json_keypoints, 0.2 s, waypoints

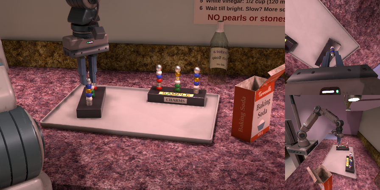R 562 6 109, 0 1 -100, -69 72 0, 17. Base. Camera -440 -298 494, 91 14 -39, 15 -99 -1
{"arm": {"points": [562.1, 5.5, 229.3, 574.7, -7.0, 109.2, 549.2, 19.5, 109.3]}, "base": [0.0, 0.0, 0.000]}

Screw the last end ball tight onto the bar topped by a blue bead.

{"arm": {"points": [562.7, 6.5, 227.3, 566.6, -10.5, 107.3, 558.0, 23.1, 107.2]}, "base": [0.1, 0.0, 0.000]}
